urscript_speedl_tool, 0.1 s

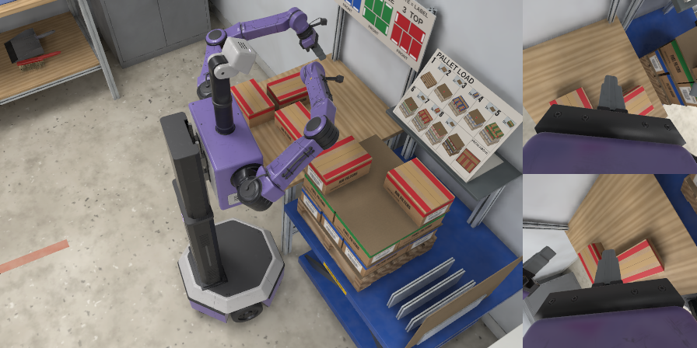R 236 1379 1461, 31 82 48, 11 47 -88, 0. L 242 1377 1661, 57 80 -19, -15 -12 -98, 0. Base. Camera 1705, -1 80 60, 100 2 0

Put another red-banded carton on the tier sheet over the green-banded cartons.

speedl(in_tool([0.000, 0.000, 0.000, 0.00, 0.00, 0.00]), a=5) # right
rq_move(255) # right
speedl(in_tool([0.000, 0.000, 0.000, 0.00, 0.00, 0.00]), a=5) # left
rq_move(254) # left
set_base([-0.004, 0.000, 0.46])
